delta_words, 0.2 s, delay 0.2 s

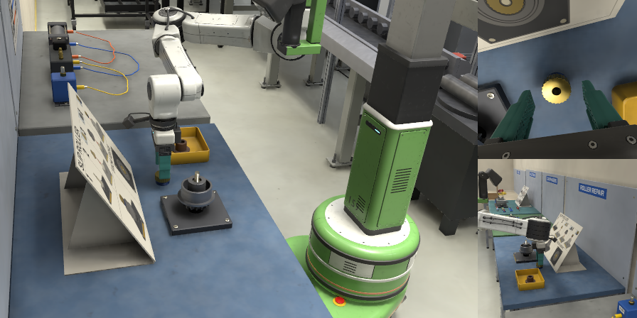R -146 767 1277, 1 100 0, -24 0 97, 66. Base. Camera 816, 4 49 87, 100 -8 0

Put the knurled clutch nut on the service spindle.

R down 27 tipaway 0 close 40 B500500500
